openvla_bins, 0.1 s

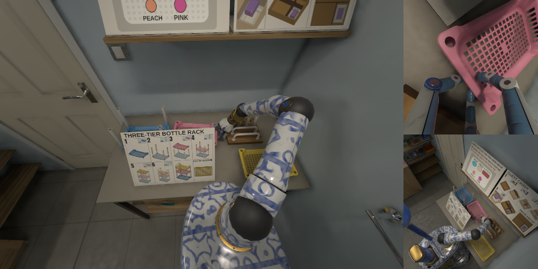R 92 -2 956, -50 50 71, -37 -86 35, 29, tips 0 -20 147, 20 11 146, -21 12 146. Base. Camera 787, 0 -60 -80

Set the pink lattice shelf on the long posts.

128 128 129 128 128 128 38 128 129 128 127 127 128 128 128 128 128 128 128
